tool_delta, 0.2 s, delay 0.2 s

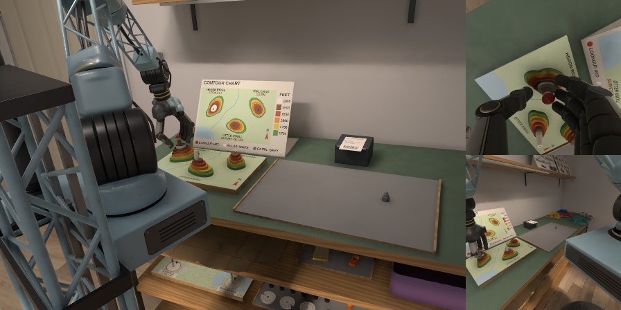R -267 551 1384, 12 99 9, 81 -16 57, 41, tips 0 -32 176, 30 30 178, 0 32 178, -30 29 178. Base. Camera 661, -4 42 91, 100 9 0

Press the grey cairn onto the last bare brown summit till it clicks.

R498511455500500500498t500500500i500500500m500498500r500500500 B500500500
